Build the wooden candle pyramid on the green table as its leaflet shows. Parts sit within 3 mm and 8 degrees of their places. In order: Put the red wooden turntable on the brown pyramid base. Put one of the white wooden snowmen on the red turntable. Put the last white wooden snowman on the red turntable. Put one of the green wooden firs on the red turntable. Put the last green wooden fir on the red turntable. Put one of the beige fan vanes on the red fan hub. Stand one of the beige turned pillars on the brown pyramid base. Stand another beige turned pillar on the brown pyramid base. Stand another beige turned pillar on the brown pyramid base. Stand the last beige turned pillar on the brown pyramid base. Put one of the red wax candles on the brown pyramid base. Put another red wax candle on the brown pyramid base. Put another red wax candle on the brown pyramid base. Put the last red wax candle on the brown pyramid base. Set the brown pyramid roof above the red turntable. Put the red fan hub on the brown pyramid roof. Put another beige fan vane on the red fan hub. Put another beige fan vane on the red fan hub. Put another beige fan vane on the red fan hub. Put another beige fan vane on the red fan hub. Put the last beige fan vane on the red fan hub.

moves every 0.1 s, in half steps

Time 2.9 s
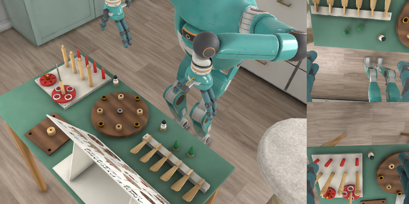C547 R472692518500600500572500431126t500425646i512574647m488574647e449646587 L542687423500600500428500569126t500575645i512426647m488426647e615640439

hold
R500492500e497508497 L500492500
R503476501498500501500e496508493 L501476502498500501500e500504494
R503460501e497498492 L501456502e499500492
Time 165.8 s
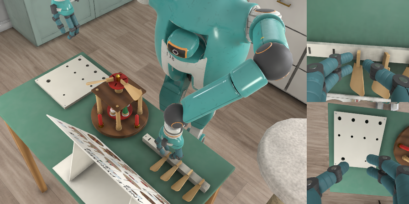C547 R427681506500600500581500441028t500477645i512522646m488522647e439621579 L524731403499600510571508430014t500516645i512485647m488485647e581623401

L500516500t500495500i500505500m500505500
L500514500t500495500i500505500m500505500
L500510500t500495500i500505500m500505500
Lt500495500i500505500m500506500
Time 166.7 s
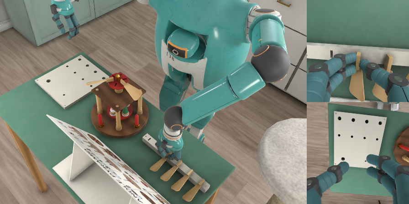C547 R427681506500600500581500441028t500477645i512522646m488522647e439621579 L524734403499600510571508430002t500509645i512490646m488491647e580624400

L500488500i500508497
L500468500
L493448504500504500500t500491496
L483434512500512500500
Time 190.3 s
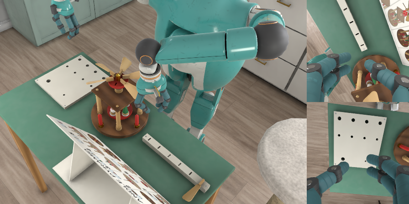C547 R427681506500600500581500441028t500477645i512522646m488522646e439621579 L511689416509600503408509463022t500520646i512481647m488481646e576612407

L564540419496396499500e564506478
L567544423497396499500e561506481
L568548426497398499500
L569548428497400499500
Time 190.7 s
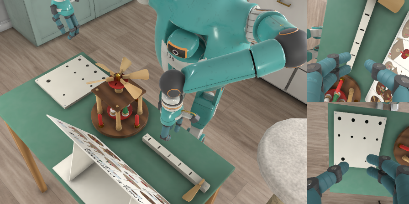C547 R427681506500600500581500441028t500477645i512522646m488522647e439621579 L525699399506600507460508409022t500520646i512481647m488481646e590613402

L570552432497402497500
L569560435499404496500
L566564440499408498500
L565568442499412498500e535522492
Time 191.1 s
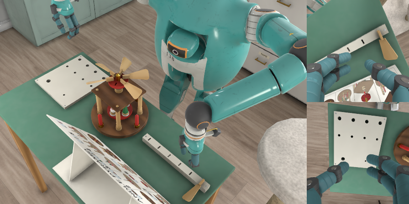C547 R427681506500600500581500441028t500477645i512522646m488522646e439621579 L540712385502600509529508405022t500520646i512481647m488481646e601618400

L561574448499420498500
L552576455499430498500
L538570468501450497500
L521550480500470500500
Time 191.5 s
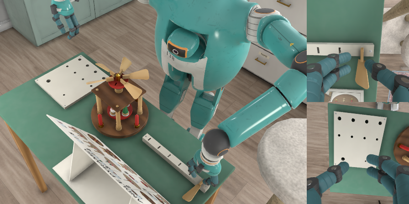C547 R427681506500600500581500441028t500477645i512522646m488522646e439621579 L550727376499599510568508428022t500520646i512481647m488481646e605625397

L508528493
hold
L500500500499500498500
hold
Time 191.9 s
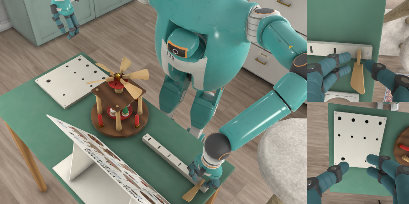C547 R427681506500600500581500441028t500477645i512522646m488522647e439621579 L550730376499600510571508430022t500520646i512481647m488481646e605627397

L500500500500500500500
Lt500495500i500504500m500504500
L500506500i500505500m500505500
L500514500t500495500i500505500
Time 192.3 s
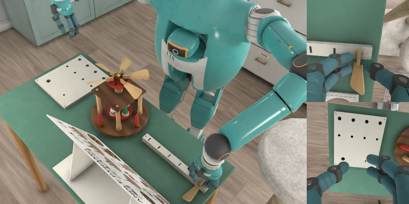C547 R427681506500600500581500441028t500477645i512522646m488522647e439621579 L550731376499600510571508430015t500516646i512484647m488484647e605627397

L500518500t500495500i500505500m500505500
L500516500t500495500i500505500m500505500
L500510500t500495500i500505500m500505500
L500506500t500495500i500505500m500505500
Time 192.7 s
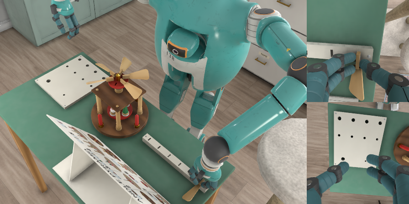C547 R427681506500600500581500441028t500477645i512522646m488522646e439621579 L550733376499600510571508430005t500511646i512489647m488489647e604629396

Lt500495500i500506500m500505500
Lt500498499i500501499m500501499
Lt500495497i500504498m500503498
Lt500491495i500507496m500506497
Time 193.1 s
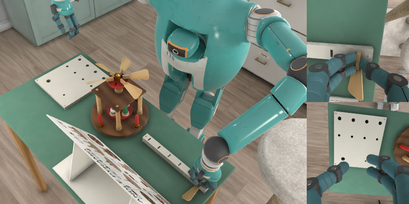C547 R427681506500600500581500441028t500477645i512522646m488522647e439621579 L550734376499600510571508430003t500510646i512490647m488490646e604629396

Lt500489494i500509496m500508496
L500498500m500508497
L500480500t500492496i500507497m500507497
L496460501t500493497i500506498m500505498
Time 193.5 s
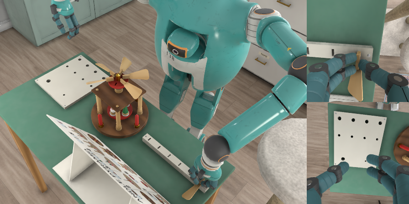C547 R427681506500600500581500441028t500477645i512522646m488522646e439621579 L550731376498600510571508430001t500509645i512491646m488490646e604628396

L484444510498498501500
L469434521498496501500i500505498
L453426531500492500500m500506498
L441424539500490500500
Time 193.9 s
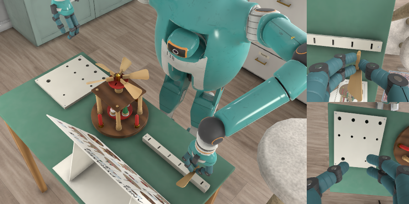C547 R427681506500600500581500441028t500477645i512522646m488522647e439621579 L543716381498600509574508433002t500509645i512491646m488490646e604620399

L432426544498488501500e464452518
L429432547498488501500e456452521
L427438552500488500500
L426442555500488500500
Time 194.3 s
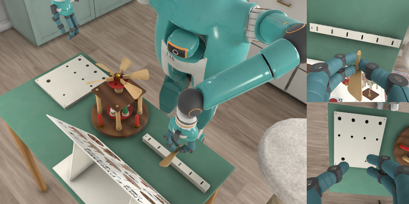C547 R427681506500600500581500441028t500477645i512522646m488522646e439621579 L528702392497600507579507440002t500509645i512491646m488490646e595610403

L424444557498486501500
L426448561499486503500
L424452563499486503500
L426456567498486501500
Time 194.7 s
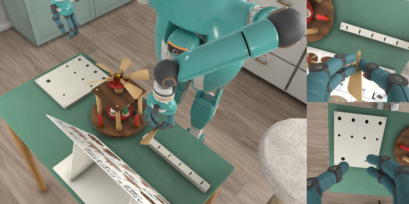C547 R427681506500600500581500441028t500477645i512522646m488522646e439621579 L511691405495600505585507448002t500509645i512491646m488490646e584604409

L429460570498486501500
L429462572499486503500
L431466576499486503500
L432470580498486501500
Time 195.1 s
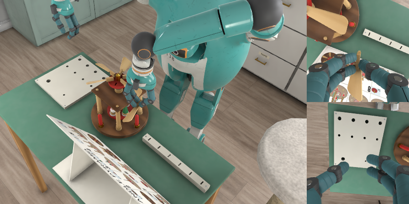C547 R427681506500600500581500441028t500477645i512522646m488522647e439621579 L496683421494600503590507458002t500509645i512491646m488490646e571598418

L433476582498484501500
L433482584498484501500
L436492585498486501500e436484572
L441502581498486501500e438486578
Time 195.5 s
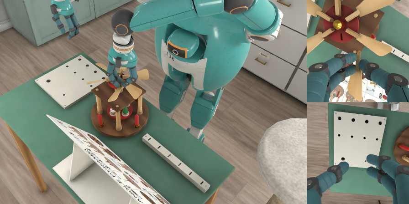C547 R427681506500600500581500441028t500477645i512522646m488522646e439621579 L482680440494600501595506468002t500509645i512491646m488490646e557595431

L457514561499490503500e452496558
L474524536499494503500e468502536
L488516515
hold
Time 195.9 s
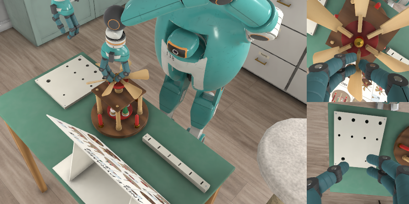C547 R427681506500600500581500441028t500477645i512522646m488522646e439621579 L477684447493600500596506472002t500509645i512491646m488490646e549595441

hold
hold
L501506502501496502500e499496504
L501512502501494504500e499492511
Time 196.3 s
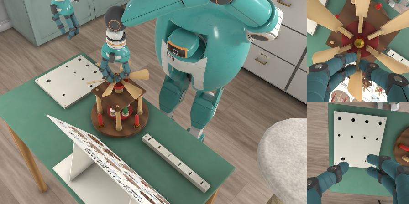C547 R427681506500600500581500441028t500477645i512522646m488522646e439621579 L477684447492600500596507474002t500509645i512491646m488490646e549595441

L500510500501496504500e499494509
L500508500e499498503
L500510500e496502501
L499510498t500494498i500506498
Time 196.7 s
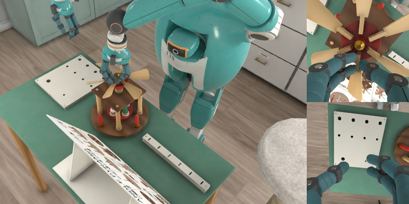C547 R427681506500600500581500441028t500477645i512522646m488522646e439621579 L477687447491600500596509475002t500509645i512491646m488490646e549594442

L499506498
hold
hold
L502506499504496499500
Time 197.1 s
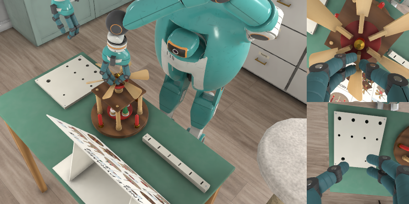C547 R427681506500600500581500441028t500477645i512522646m488522647e439621579 L477687447491600501597509475002t500510645i512491647m488490646e549594442

L502512499506494498500
L501510497504496499500
L499506498502498499500
L500502500502498499500
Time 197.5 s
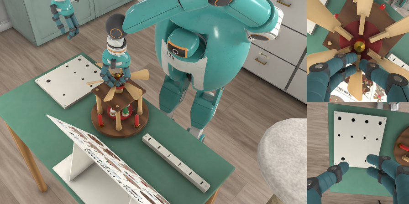C547 R427681506500600500581500441028t500477645i512522646m488522646e439621579 L477689446492600503597508479002t500510645i512491647m488490646e548596441

hold
L500500500
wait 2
L500500500498500501500e499490515
L501498502494498502500e498486524
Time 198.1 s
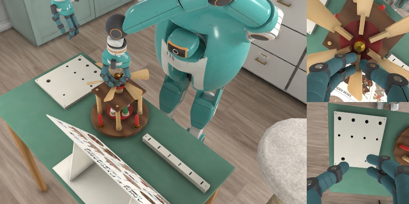C547 R427681506500600500581500441028t500477645i512522646m488522647e439621579 L477689446492600503597508479002t500510645i512491647m488490646e548595442

Le499490517
hold
hold
hold
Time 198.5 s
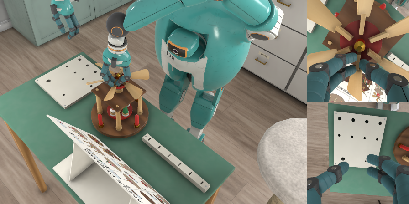C547 R427681506500600500581500441028t500477645i512522646m488522646e439621579 L478689447491600501598509480002t500510645i512491647m488490646e548594444

L500500500
Li500505498
Lt500497499i500502499m500503499
Lt500501500i500499500m500499500
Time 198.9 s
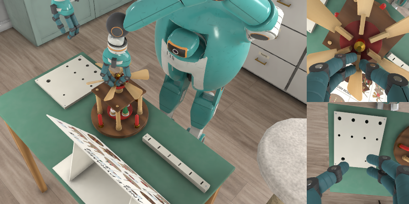C547 R427681506500600500581500441028t500477645i512522646m488522647e439621579 L478689447491600501598509480002t500510646i512491647m488490646e548594444

Lt500502500i500498500m500498500
Lt500503500i500497500m500497500
Lt500504500i500496500m500496500
Lm500497500
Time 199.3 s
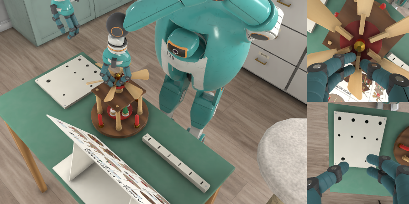C547 R427681506500600500581500441028t500477645i512522646m488522647e439621579 L478689447491600501598509480008t500513646i512488647m488487646e548594444

Lm500499500
hold
hold
L499502498507508496500t500494500i500505500m500505500
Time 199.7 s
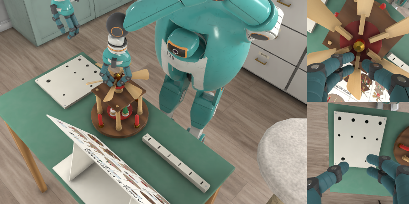C547 R427681506500600500581500441028t500477645i512522646m488522646e439621579 L478689447491600501598509480012t500515646i512486647m488486646e548594444

L497502497511516490500
L496502495508512493500i500505500m500505500
L497500499503504497500t500494500i500506500m500505500
Lt500497498i500502499m500502499
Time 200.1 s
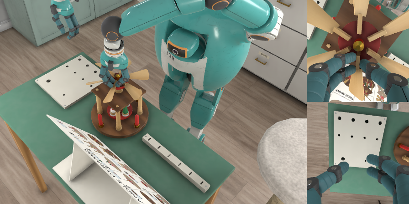C547 R427681506500600500581500441028t500477645i512522646m488522647e439621579 L477689446496600507596505473003t500510646i512490647m488490647e547598440

Lt500493496i500505497m500505497
Lt500489494i500508496m500508496
hold
hold
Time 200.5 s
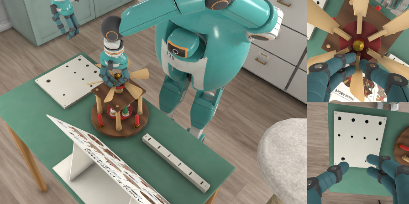C547 R427681506500600500581500441028t500477645i512522646m488522646e439621579 L477689446497600507596505473002t500509645i512490647m488490646e547598440

hold
L503500501499500504500i500509496
L503500503497500509500
L503498501498498511500
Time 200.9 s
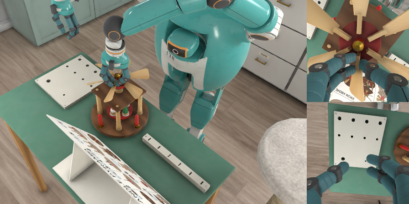C547 R427681506500600500581500441028t500477645i512522646m488522646e439621579 L477689447493600506596508473002t500509645i512491646m488490646e548597440

L503498501497498509500
hold
hold
hold
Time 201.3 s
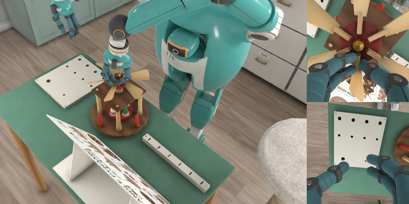C547 R427681506500600500581500441028t500477645i512522646m488522647e439621579 L478689447489599505596512473002t500509645i512491646m488490646e550595441

L500500500502498499500
L502502499502496499500
hold
hold
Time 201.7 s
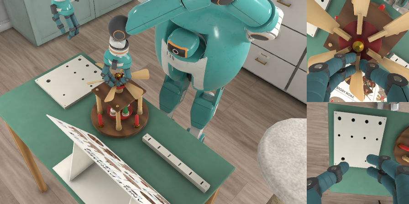C547 R427681506500600500581500441028t500477645i512522646m488522647e439621579 L478689447489599505596512475002t500509645i512491646m488490646e550595441

hold
Lt500495498i500504499m500504499
Lt500499500i500501500m500501500
Lt500502500i500498500m500498500
Lt500503500i500497500m500497500
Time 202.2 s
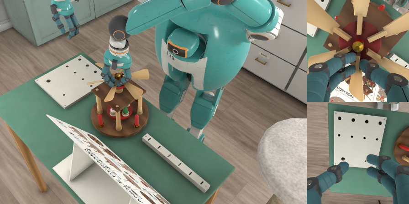C547 R427681506500600500581500441028t500477645i512522646m488522647e439621579 L478689447489599505596512475004t500510646i512490647m488489647e550595441

Lt500504499i500496499m500496499
Lt500503500m500497500
Lt500503500i500498500
hold
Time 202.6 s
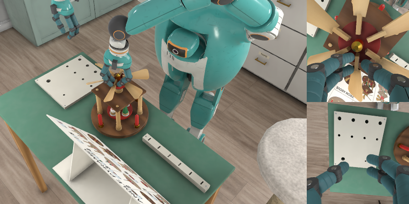C547 R427681506500600500581500441028t500477645i512522646m488522647e439621579 L478689447489599505596512475011t500514645i512486646m488486646e550595441

hold
hold
L503484495t500509500i500492500m500492500
L506466492i500491500m500491500
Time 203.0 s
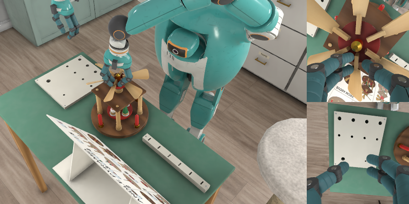C547 R427681506500600500581500441028t500477645i512522646m488522646e439621579 L478688446489599505596512475014t500516645i512485647m488485647e550594440

L510452511499500498500t500508500
L510444537498500494500
L508438556495500491500
L508434563495500491500
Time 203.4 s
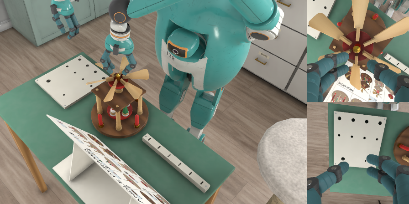C547 R427681506500600500581500441028t500477645i512522646m488522646e439621579 L480676452493600503597508475030t500524646i512477647m488477647e553588446

L509434564495500491500
L509440558497500491500e503474560
L508454548497500492500e501480554
L505468534e501488534
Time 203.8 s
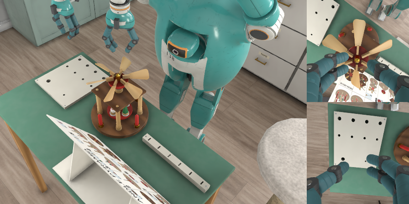C547 R427681506500600500581500441028t500477645i512522646m488522647e439621579 L482664465499600500597501475030t500524646i512477647m488477647e554582458

L501482516499500498500e501494516
L501494504
hold
hold
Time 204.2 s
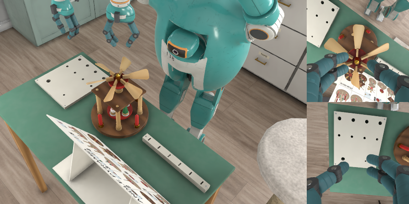C547 R427681506500600500581500441028t500477645i512522646m488522646e439621579 L483661467500600500597500475030t500524646i512477647m488477647e554582460

L501518485t500496500i500504500m500504500
L502536468t500495500i500505500m500505500
L504552448t500495500i500505500
L505562439t500495500i500505500m500505500
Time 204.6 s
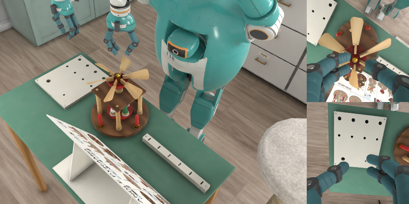C547 R427681506500600499581500441028t500477645i512522646m488522646e439621579 L483668460500600500597500475022t500520645i512481647m488481647e553584456

L505566439t500495500i500505500m500505500
L505562446t500495500i500505500m500505500
L504554463t500495500i500505500m500505500
L501542485t500495500i500505500m500505500
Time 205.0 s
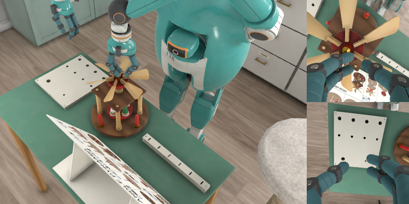C547 R427681506500600500581500441028t500477645i512522646m488522646e439621579 L484681449500600500597500475011t500514645i512486647m488486647e551589449

L501526496t500495500i500505500m500505500
L500514500t500495500i500505500m500505500
L501508502t500495500i500505500m500505500
L500506500t500495500i500505500m500505500
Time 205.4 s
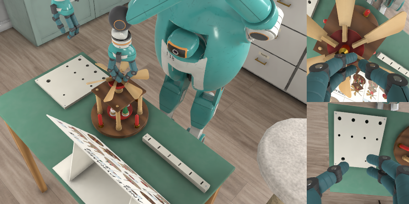C547 R427681506500600500581500441028t500477645i512522646m488522646e439621579 L484685449500600500597500475000t500508646i512492647m488491647e550590448

Lt500498499i500502499m500502499
Lt500495498i500505498m500505498
L501496502t500491496i500507497m500507497
L501494502t500490495i500508497m500508497
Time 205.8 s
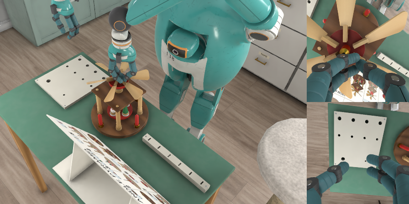C547 R427681506500600500581500441028t500477645i512522646m488522646e439621579 L484686449500600500597500475000t500505644i512495646m488495646e549590448

Lt500491496
hold
hold
L498480501t500495497i500504498m500504498
